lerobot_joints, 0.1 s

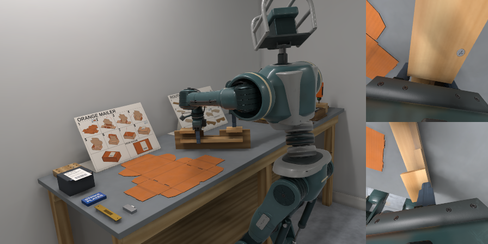R joints 84 43 -89 118 -96 90 -138, 387 -140 135, 1 -1 -100, 56 -83 1, 0. L joints 85 2 -104 59 -87 75 -89, 535 -14 61, 0 -1 -100, 56 -83 1, 58. Torso joints 419. Base. Camera -598 1180 590, 70 -67 -25, -70 -71 -8
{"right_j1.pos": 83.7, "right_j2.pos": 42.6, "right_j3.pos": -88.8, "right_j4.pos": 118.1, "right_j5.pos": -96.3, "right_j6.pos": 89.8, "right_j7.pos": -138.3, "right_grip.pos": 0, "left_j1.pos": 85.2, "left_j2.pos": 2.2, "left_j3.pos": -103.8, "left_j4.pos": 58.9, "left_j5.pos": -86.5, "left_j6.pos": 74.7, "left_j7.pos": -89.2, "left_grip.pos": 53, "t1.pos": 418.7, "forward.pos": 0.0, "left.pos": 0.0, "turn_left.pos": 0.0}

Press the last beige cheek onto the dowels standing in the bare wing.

{"right_j1.pos": 83.2, "right_j2.pos": 42.6, "right_j3.pos": -89.1, "right_j4.pos": 118.0, "right_j5.pos": -96.5, "right_j6.pos": 89.2, "right_j7.pos": -138.4, "right_grip.pos": 0, "left_j1.pos": 85.2, "left_j2.pos": 1.6, "left_j3.pos": -103.9, "left_j4.pos": 58.0, "left_j5.pos": -86.3, "left_j6.pos": 75.2, "left_j7.pos": -89.5, "left_grip.pos": 16, "t1.pos": 418.2, "forward.pos": 0.0, "left.pos": -0.1, "turn_left.pos": 0.0}
